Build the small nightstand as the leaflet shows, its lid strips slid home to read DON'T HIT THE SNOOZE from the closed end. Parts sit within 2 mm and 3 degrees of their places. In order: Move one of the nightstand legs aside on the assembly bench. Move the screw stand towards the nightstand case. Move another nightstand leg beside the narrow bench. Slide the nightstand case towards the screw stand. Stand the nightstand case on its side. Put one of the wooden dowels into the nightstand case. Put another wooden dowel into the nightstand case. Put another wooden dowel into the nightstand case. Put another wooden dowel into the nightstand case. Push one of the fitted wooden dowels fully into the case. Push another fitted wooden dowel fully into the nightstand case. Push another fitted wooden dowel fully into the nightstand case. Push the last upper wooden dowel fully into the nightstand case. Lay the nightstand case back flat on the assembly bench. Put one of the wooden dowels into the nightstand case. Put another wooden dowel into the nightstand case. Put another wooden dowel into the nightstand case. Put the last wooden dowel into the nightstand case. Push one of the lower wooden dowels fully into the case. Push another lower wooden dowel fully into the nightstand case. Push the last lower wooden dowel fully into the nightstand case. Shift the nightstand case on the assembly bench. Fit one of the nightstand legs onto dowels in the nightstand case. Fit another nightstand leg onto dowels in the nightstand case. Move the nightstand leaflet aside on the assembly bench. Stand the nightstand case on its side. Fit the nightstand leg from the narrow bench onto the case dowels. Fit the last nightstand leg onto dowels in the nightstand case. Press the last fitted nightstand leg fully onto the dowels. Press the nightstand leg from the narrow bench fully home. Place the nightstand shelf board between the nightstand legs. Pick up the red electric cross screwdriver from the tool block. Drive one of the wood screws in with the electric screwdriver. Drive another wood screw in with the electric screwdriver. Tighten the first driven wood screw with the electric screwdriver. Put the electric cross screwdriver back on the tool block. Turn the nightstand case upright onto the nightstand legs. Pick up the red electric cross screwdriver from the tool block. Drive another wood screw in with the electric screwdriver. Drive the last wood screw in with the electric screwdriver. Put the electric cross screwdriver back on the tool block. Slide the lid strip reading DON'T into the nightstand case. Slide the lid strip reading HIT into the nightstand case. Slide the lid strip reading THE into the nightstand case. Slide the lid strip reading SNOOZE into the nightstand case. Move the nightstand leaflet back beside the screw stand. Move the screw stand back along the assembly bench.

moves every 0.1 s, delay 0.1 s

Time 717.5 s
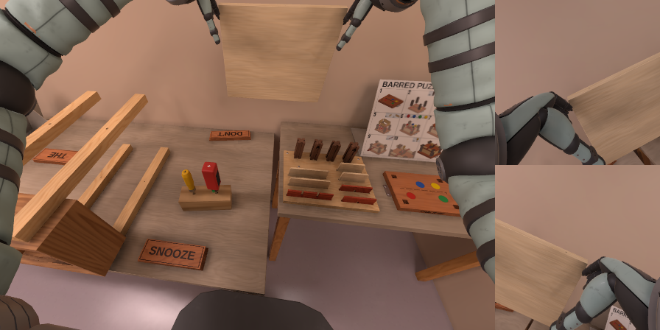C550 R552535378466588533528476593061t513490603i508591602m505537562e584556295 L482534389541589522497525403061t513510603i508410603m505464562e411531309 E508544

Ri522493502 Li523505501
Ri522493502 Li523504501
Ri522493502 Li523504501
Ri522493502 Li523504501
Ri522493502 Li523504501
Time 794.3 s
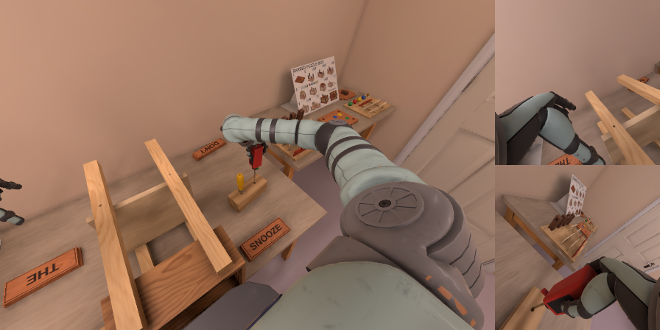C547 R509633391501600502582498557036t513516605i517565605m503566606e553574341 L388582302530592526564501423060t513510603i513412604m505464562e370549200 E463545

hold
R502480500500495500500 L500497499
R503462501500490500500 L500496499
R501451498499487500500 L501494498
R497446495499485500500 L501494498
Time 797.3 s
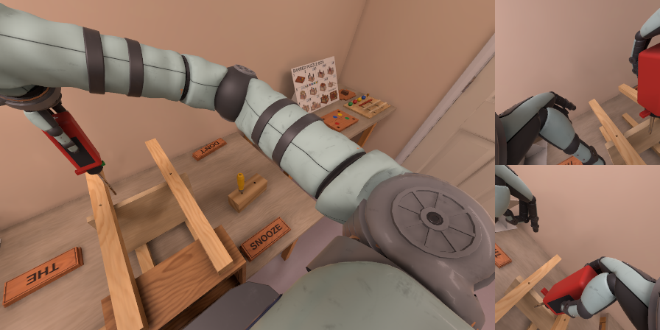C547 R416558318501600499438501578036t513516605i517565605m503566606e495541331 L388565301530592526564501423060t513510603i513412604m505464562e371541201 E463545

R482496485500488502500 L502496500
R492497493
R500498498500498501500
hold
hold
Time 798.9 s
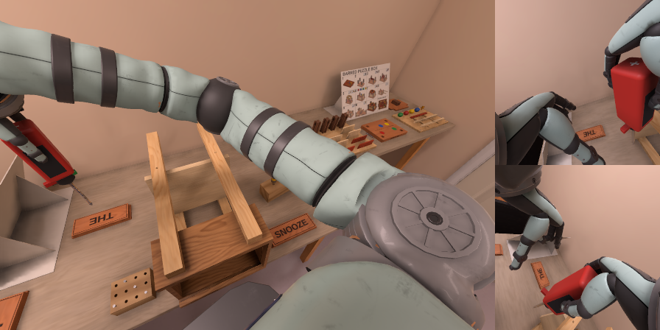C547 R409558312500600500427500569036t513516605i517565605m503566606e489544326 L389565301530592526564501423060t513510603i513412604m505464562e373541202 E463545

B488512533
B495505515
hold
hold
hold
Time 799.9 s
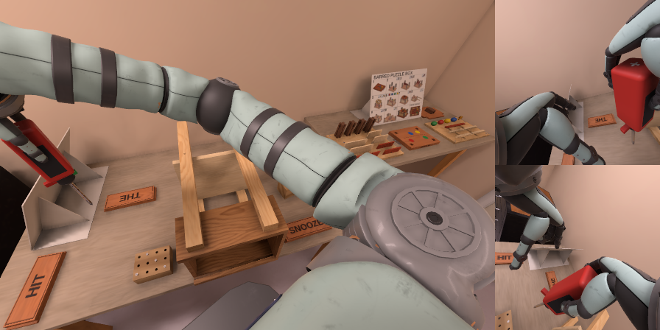C547 R409558312500600500427500569036t513516605i517565605m503566606e488544326 L388564301530592526564501423060t513510603i513412604m505464562e372541202 E463545

hold
hold
E513504
E539512
E573522
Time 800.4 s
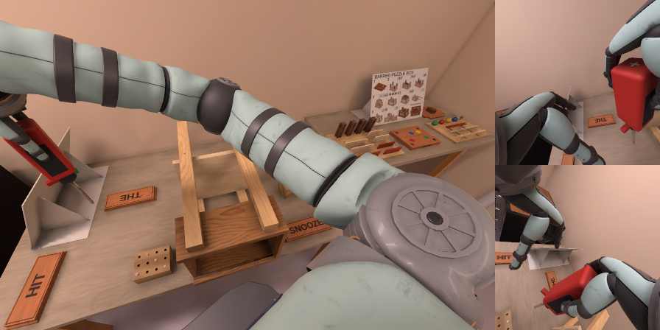C547 R410558314500600499428500570036t513516605i517565605m503566606e489544325 L389565303530592525563500422060t513510603i513412604m505464562e371541203 E464546

E604532
E624538
E631540
E622537
E600530
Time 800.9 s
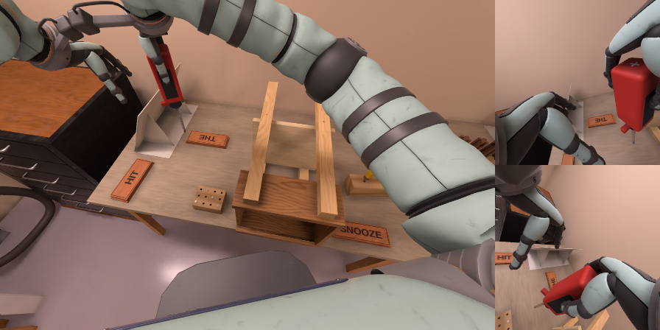C557 R465555349500600500473500596036t513516605i517565605m503566606e539541319 L441561350539592506515500401060t513510603i513412604m505464562e375537273 E494555

E566520
hold
hold
hold
hold
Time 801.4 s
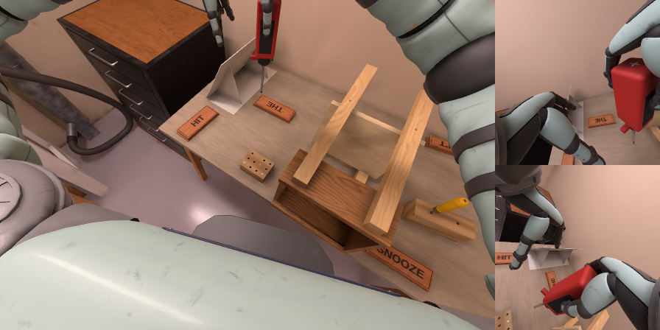C563 R509553355500600500509500600036t513516605i517565605m503566606e568539300 L487559364539592492479501402060t513510603i513412604m505464562e398536316 E515561

hold
hold
R511509494500501500500
R522522491500502500500
R530531491500502500500
R531537491499503500500
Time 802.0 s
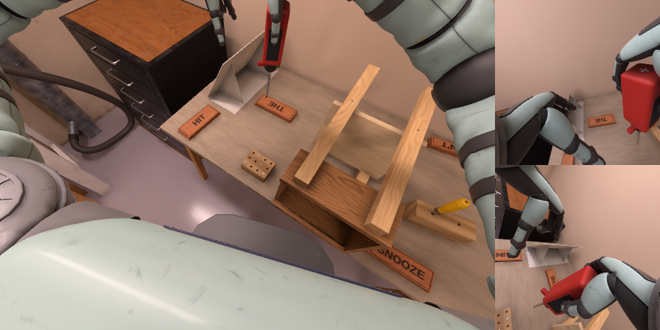C563 R514558353500600500511500599036t513516605i517565605m503566606e574543299 L488559364539592492479501402060t513510603i513412604m505464562e399535316 E515561

R527542491e523535490
R521544492500502500500
R513546493
R506548495500501499500
R498549498
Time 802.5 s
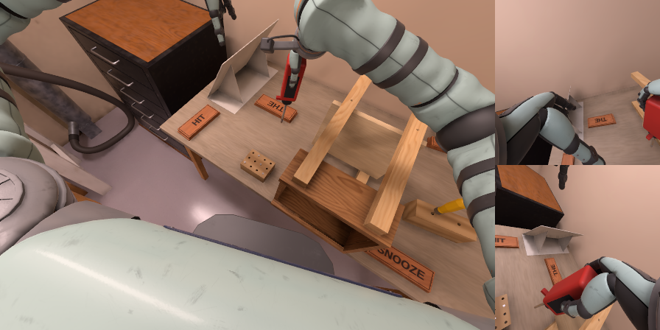C563 R526582350499600500515500599036t513516605i517565605m503566606e585561293 L487559364539592492479501402060t513510603i513412604m505464562e398535316 E515561

R491548501500499499500
R484546503
R478543504501498500500
R472540505502498500500
R471537506501498500500
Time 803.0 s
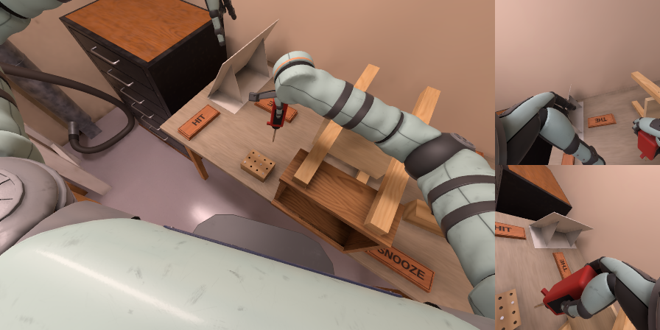C563 R520609351501600500513500599036t513516605i517565605m503566606e580576290 L488559364539592492479501402060t513510603i513412604m505464562e398535316 E515561

R478533504501498500500
R487530502
R495523500501499501500
R499515499
R501506499
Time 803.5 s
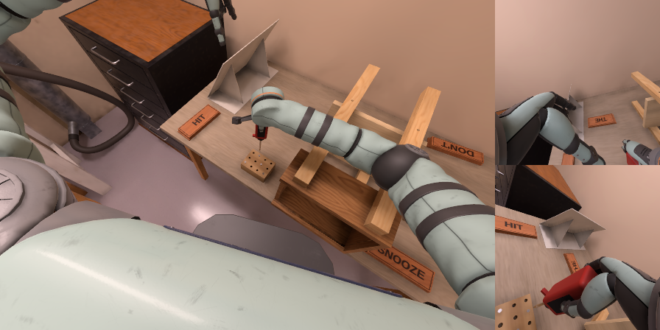C563 R510628354501600501511499599036t513516605i517565605m503566606e570583289 L488559364539592492479501402060t513510603i513412604m505464562e399535316 E515561

hold
hold
hold
hold
R501497498
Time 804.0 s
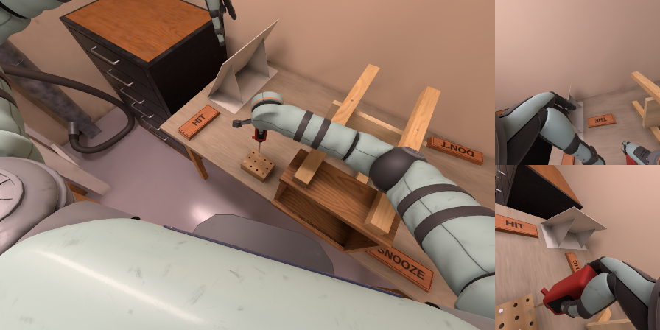C563 R510631354501600501510499599036t513516605i517565605m503566606e570584288 L488559364539592492479501402060t513510603i513412604m505464562e399536316 E515561

hold
hold
R501497498
hold
hold
hold
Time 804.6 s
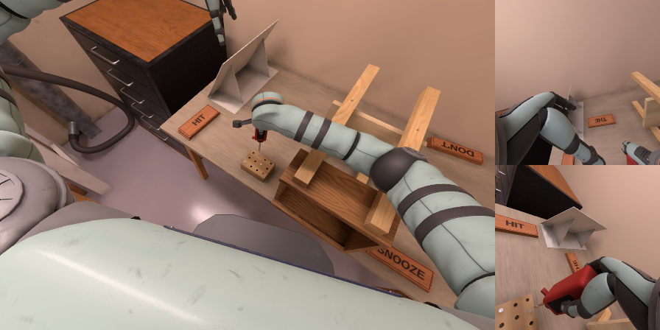C563 R510630354501600501510499599036t513516605i517565605m503566606e570584288 L488559364539592492479501402060t513510603i513412604m505464562e399536316 E515561

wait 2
R501502498
R501507498499500499500
R501509498
R500508498
R500503498
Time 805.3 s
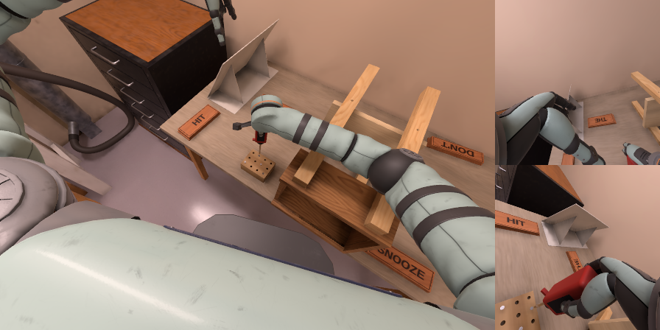C563 R510634353502600500510500599036t513516605i517565605m503566606e569585288 L488559364539592492479501402060t513510603i513412604m505464562e399536316 E515561

hold
hold
R501498499
R501500499t500519495i501488498m500493497
R500501498
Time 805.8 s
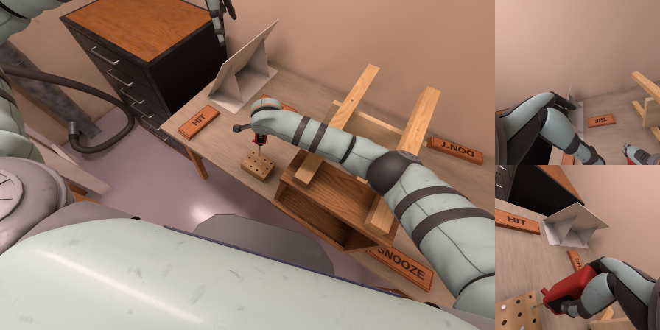C563 R510635353502600500510500599036t513516605i517565605m503566606e569586287 L488559364539592492479501402060t513510603i513412604m505464562e399536316 E515561

R500501498
hold
hold
R501501499
Rt503519496
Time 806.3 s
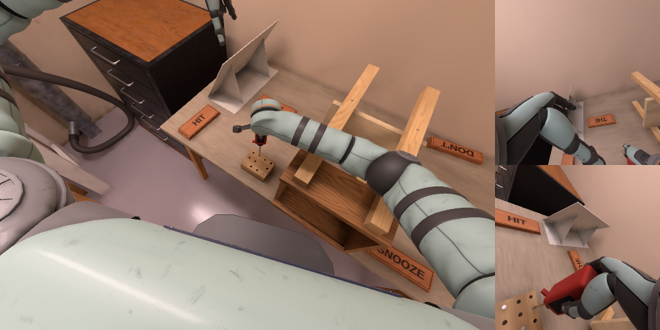C563 R510636354502600500510500599036t511516604i519565605m503566605e569586288 L488559364539592492479501402060t513510603i513412604m505464562e399536316 E515561

hold
hold
hold
hold
hold
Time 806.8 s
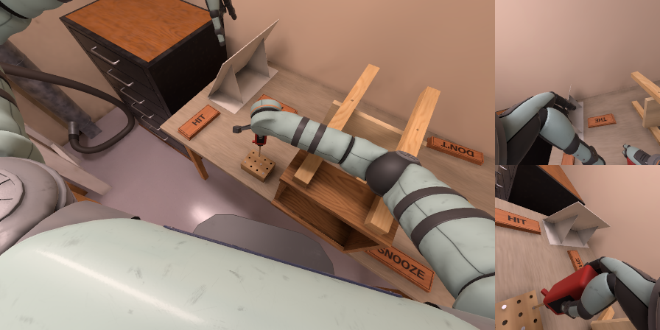C563 R510636353502600500510500599036t512516604i519565605m503566604e569586288 L488559364539592492479501402060t513510603i513412604m505464562e399536316 E515561

hold
R501495499
R501490499
R501483499t503520495i499489498m500493499
R501478498
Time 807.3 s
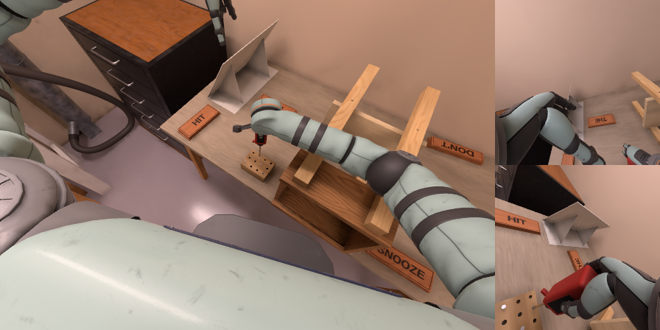C563 R510635353502600500510500599037t512516604i519565605m503566604e569586287 L488559364539592492479500402060t513510603i513412604m505464562e399536316 E515561

R500475498500500500500
R501474499
R501473499
R501476499
R500485498
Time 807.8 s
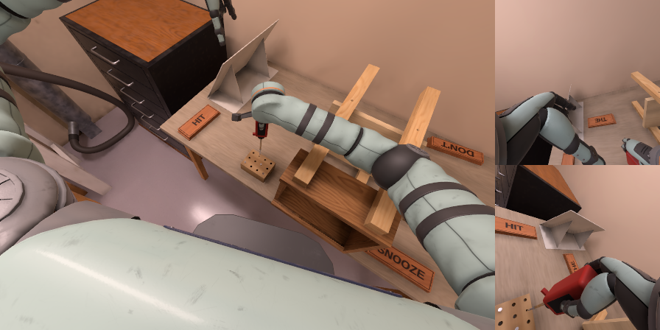C563 R510623353502600500510500599036t513516604i518565605m503566605e570582289 L488559364539592492479501402060t513510603i513412604m505464562e399535316 E515561

R500493498
hold
R501497499
hold
hold
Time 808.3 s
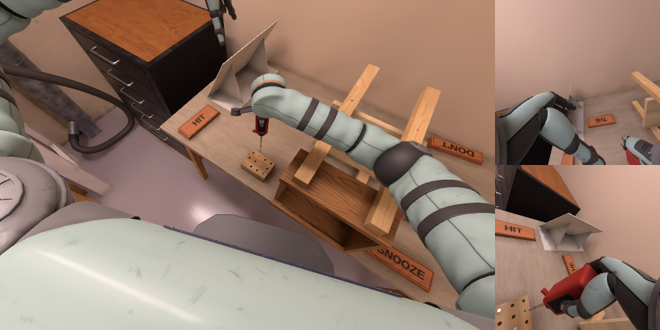C563 R510620353502600500510500599036t513516604i518565605m503566605e570581290 L488559364539592492479501402060t513510603i513412604m505464562e399535316 E515561

hold
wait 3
R501498498
hold
hold
hold
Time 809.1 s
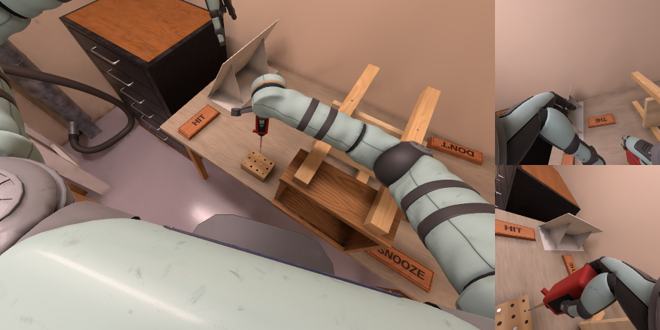C563 R510620353502600500510500599036t513516604i518565605m503566605e570581290 L488559364539592492479501402060t513510603i513412604m505464562e399535316 E515561

E492495
E469483
E436465
E403447
E381434
